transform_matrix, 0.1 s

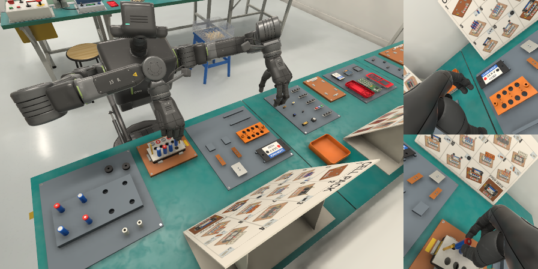R 521 -29 89, 0 0 -100, 100 0 0, 3, tips 15 33 124, 16 57 125, 7 45 63, -10 42 56, -22 42 51. L 553 338 147, 0 0 -100, -100 0 0, 73, tips 15 -3 124, 24 -91 125, 6 -91 125, -10 -41 66, -21 -39 60. Base. Camera 960 -217 639, -55 37 -75, 50 86 5
right matrix: -0.003 1.000 -0.001 0.521 1.000 0.003 -0.003 -0.029 -0.003 -0.001 -1.000 0.089; gripper: 0.003; thumb: 0.015 0.033 0.124; index: 0.016 0.057 0.125; middle: 0.007 0.045 0.063; ring: -0.010 0.042 0.056; little: -0.022 0.042 0.051
left matrix: 0.000 -1.000 0.002 0.553 -1.000 0.000 -0.001 0.338 0.001 -0.002 -1.000 0.147; gripper: 0.073; thumb: 0.015 -0.003 0.124; index: 0.024 -0.091 0.125; middle: 0.006 -0.091 0.125; ring: -0.010 -0.041 0.066; little: -0.021 -0.039 0.060
base: 0.000 0.000 0.000

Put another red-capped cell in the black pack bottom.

right matrix: -0.004 1.000 -0.002 0.521 1.000 0.004 -0.001 -0.029 -0.001 -0.002 -1.000 0.078; gripper: 0.000; thumb: 0.016 0.042 0.121; index: 0.018 0.049 0.122; middle: 0.007 0.044 0.063; little: -0.021 0.041 0.052
left matrix: 0.000 -1.000 0.003 0.553 -1.000 0.000 0.000 0.338 0.000 -0.003 -1.000 0.147; gripper: 0.074; thumb: 0.015 -0.002 0.124; ring: -0.010 -0.041 0.065
